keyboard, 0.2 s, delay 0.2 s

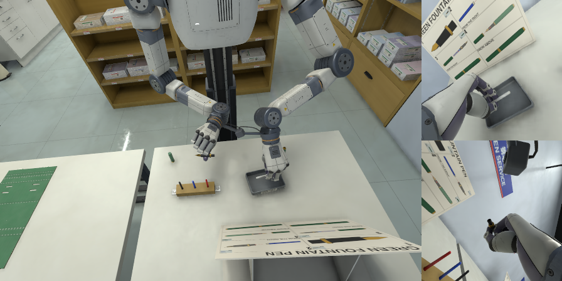R -109 587 411, -56 44 -70, 13 -79 -60, 0, tips 35 65 104, 20 42 63, 6 40 64, -10 38 59, -22 37 55. L 138 704 403, -1 100 0, -20 0 98, 1, tips 14 -37 124, 23 -53 126, 5 -53 125, -10 -43 56, -22 -42 51. Base. Camera 755, -9 76 64, 99 11 0

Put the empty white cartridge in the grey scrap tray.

L> f8 w1 x1
